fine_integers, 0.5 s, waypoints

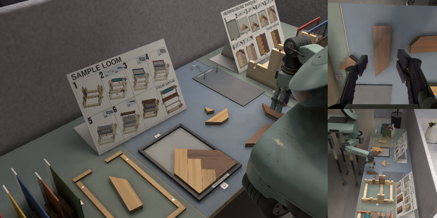R 464 -479 896, 0 0 -100, -2 100 0, 63. Base. Camera 16 565 1677, 58 -54 -62, -68 -73 0
46395,-47856,89600,-290,31376,40,6262,0,0,0

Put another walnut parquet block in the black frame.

46477,-47901,85129,-305,31376,40,6261,1,2,0
